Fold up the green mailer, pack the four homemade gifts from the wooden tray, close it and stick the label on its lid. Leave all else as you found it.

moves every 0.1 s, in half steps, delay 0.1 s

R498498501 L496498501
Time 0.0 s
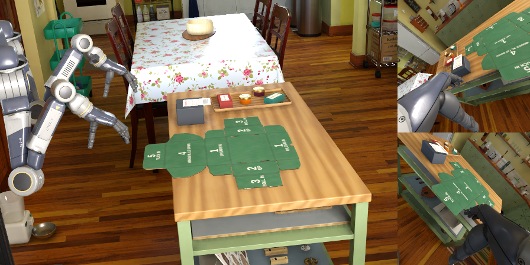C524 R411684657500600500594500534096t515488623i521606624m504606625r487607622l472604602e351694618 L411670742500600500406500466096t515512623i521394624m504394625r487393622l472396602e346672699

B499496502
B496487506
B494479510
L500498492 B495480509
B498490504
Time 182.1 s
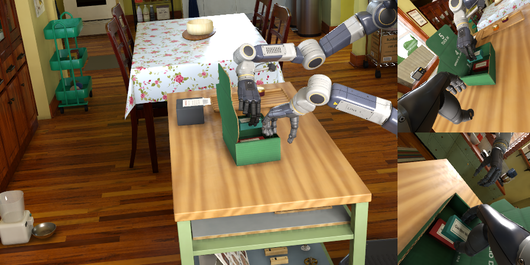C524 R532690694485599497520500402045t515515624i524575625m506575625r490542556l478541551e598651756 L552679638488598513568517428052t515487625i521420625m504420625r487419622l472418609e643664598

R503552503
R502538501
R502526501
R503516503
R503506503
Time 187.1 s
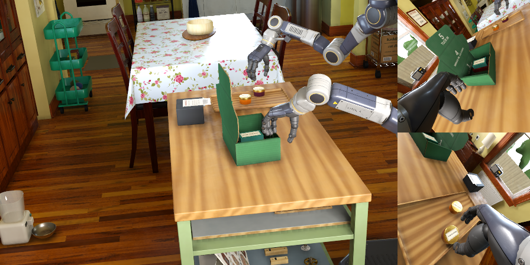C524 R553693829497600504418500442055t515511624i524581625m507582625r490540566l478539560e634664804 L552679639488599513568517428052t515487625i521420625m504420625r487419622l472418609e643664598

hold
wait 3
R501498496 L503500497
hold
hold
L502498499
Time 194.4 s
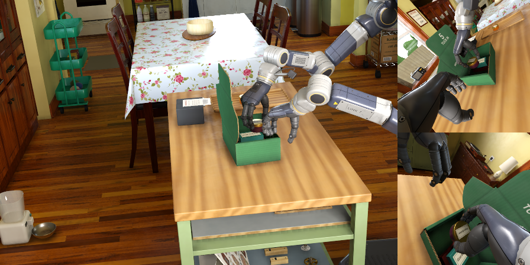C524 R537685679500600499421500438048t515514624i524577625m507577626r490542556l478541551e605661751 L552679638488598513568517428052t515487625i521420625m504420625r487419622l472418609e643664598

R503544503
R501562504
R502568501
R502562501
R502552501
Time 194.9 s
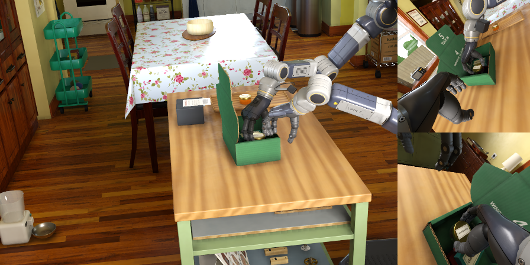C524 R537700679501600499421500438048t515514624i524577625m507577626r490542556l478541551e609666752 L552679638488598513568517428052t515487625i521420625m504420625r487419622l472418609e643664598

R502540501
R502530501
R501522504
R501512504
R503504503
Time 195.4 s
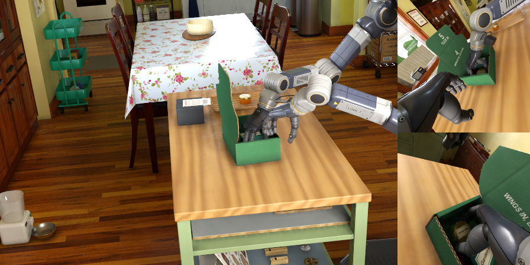C524 R537709679500600499421500438048t515514624i524577625m507577626r490542556l478541551e611669751 L552679638488598513568517428052t515487625i521420625m504420625r487419622l472418609e643664598

hold
hold
R501498502
hold
hold
hold
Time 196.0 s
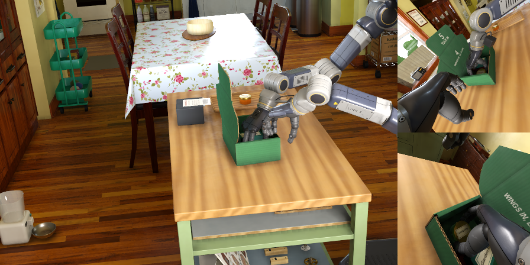C524 R537709679500600499421500438050t515513624i524577625m507578626r490542556l478541551e611669751 L553679638488598513568517428052t515487625i521420625m504420625r487419622l472418609e643664598

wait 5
Rt500507500i499497500m500496499
Rt500501500i500499500m500499500
Rt500499500i500501500m500501500
Rt500498500i500503500m500503500
Rt500497500i500504500m500504500
Rt500494500i500507500m500507500r500499502l500499501
Rt500496500r500499504l500499503
Rt500498500r500498507
Rl501499505
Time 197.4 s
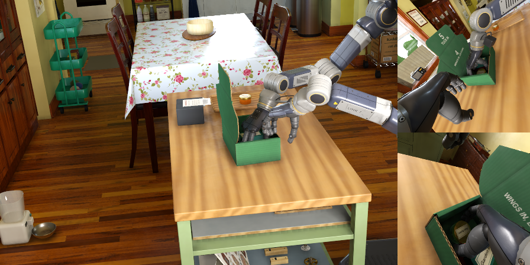C524 R536709679500600499421500438063t515508624i524585625m507585626r490541559l478540553e611669751 L552679638488598513568517428052t515487625i521420625m504420625r487419622l472418609e643664598

Rt500501500r500500504l501499504
R502484501r500501503l500500503
R502454501r500500502l500500502
R503424503r500500502
R503404503l501500501
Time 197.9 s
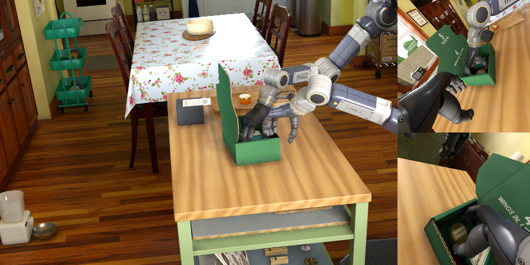C524 R537703679500600499421500438062t515508624i524585625m507586626r490540565l478539558e610668751 L552679638488598513568517428052t515487625i521420625m504420625r487419622l472418609e643664598

R502414508l501500501
R503450518502502499500
R503480537502504499500
R501490560502506501500
R501494587505508503500
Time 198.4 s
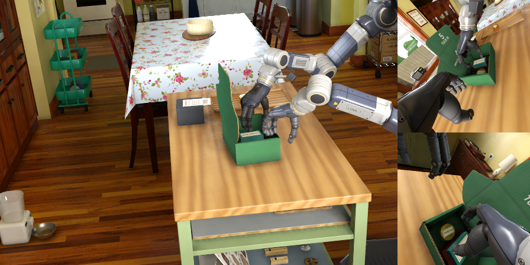C524 R537688685500600500420500440062t515508624i524585625m507586626r490541566l479539559e607664753 L552679638488598513568517428052t515487625i521420625m504420625r487419622l472418609e643664598

R501494608505510503500e521520554
R502494623505512503500e526520559
R503496635507514502500e532520557
R503496641509514502500
R500496646509516503500
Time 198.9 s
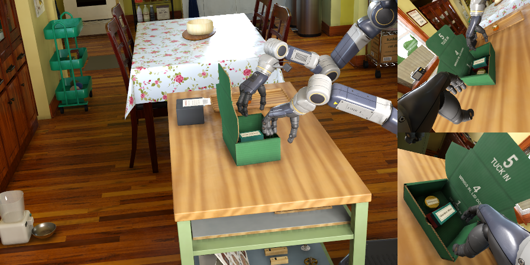C524 R537687717498600505414501449062t515508624i524585625m507586626r490541566l479539559e614670767 L552679638488598513568517428052t515487625i521420625m504420625r487419622l472418609e643664598

R500498646507516504500
R502498639507514502500
R502498631507512502500
R501500621507512502500
R501502615507512502500e520498532
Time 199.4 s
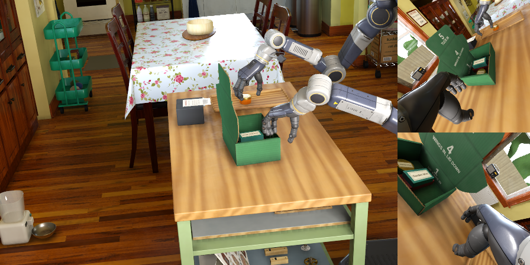C524 R536686756496599512408501461062t515508624i524585625m507586626r490541566l479539559e624675779 L553679638488598513568517428052t515487625i521420625m504420625r487419622l472418609e643664598

R501506613507512502500e518498532
R500508611507512502500e516498526
R502512610507512502500e515498523
R502514610507512504500e515496523
R502516610507512504500
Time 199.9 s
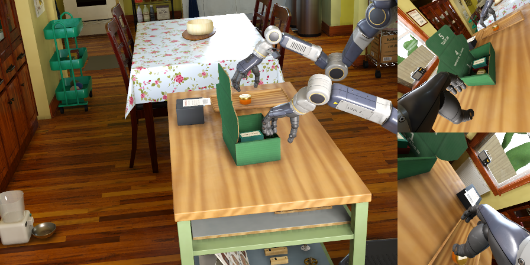C524 R536689787495598519404501472062t515508624i524585625m507586626r490541566l479539559e630675786 L552679638488599513568517428052t515487625i521420625m504420625r487419622l472418609e643664598

R502516598505510503500
R501512571502506501500
R501506544502504501500
R501502525502504501500
R501500510
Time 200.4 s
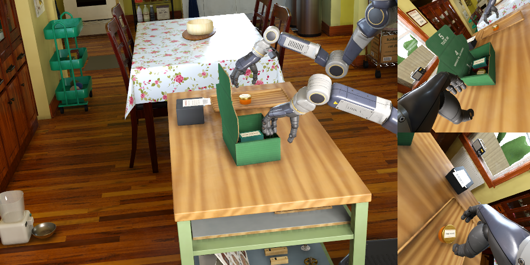C524 R536692807495597522402500479062t515508624i524585625m507586626r490541566l479539559e632673791 L552679639488599512568517428052t515487625i521420625m504420625r487419622l472418609e643664598

hold
hold
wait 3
R503500497
hold
hold
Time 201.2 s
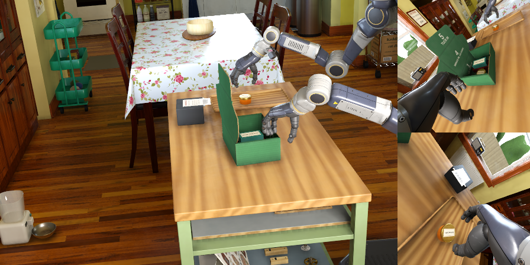C524 R536693808495597523402500480062t515508624i524585625m507586626r490541566l479539559e632673791 L552679638488599513568517428052t515487625i521420625m504420625r487419622l472418609e643664598

hold
R502512499t500495500i500505500m499505499
R504528501500498500500
R504544501
R504552501m500501500
R504550499
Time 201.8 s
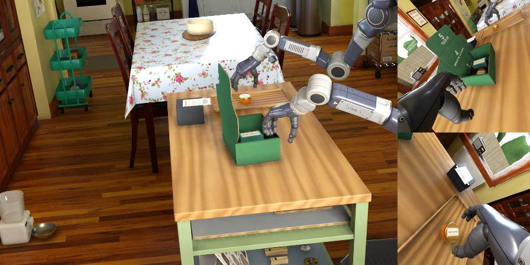C524 R536698808495597523402500479071t515504624i524590625m506590625r490541566l479539559e634675790 L552679638488599513568517428052t515487625i521420625m504420625r487419622l472418609e643664598

R502540499
R502526499
R502514499
R502506499
hold
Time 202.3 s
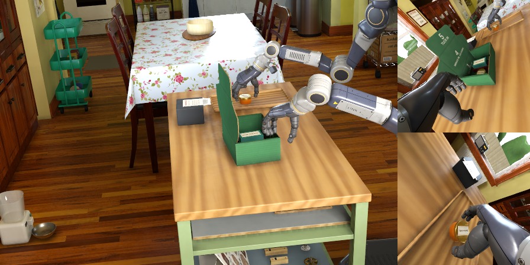C524 R536708807495597523402500479072t515503624i524590625m506591625r490541566l479539559e636678787 L552679638488599513568517428052t515487625i521420625m504420625r487419622l472418609e643664598

R502500501
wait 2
R502498499
Rt500505500i500495500m500496500
Rt500513500i500488500m500488500
Ri500488500m500488500
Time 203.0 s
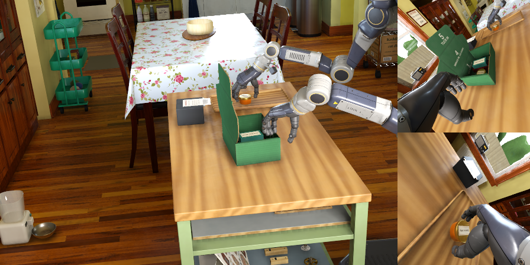C524 R536709808495597523402500479067t515506624i524587625m506588625r490541566l479539559e636678787 L552679638488599513568517428052t515487625i521420625m504420625r487419622l472418609e643664598

Rt500511500i500490500m500489500
Rt500503500i499498500m500499500
Rt500507499i499498499m500498499r500500497l500500498
R502494499t501511499i499497500m500497499
R502472499t501510499i500496500r500500497l501500497
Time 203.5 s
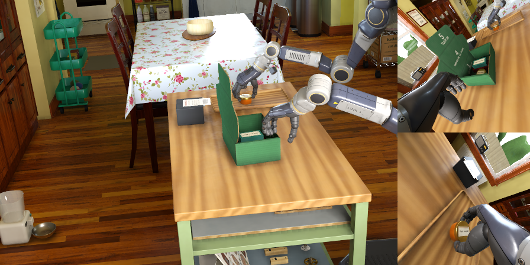C524 R536709807495597523402500479049t515515624i524578625m506580625r490541565l479539558e636678787 L552679638488599513568517428052t515487625i521420625m504420625r487419622l472418609e643664598

R502448499t500511499i500493500m500493499r500500497
R503438495i499492499l501501498
R502440485r500500497l500500498
R499446456t500512498i499494499l500500498e487490506
R498450425r500501497l500500498
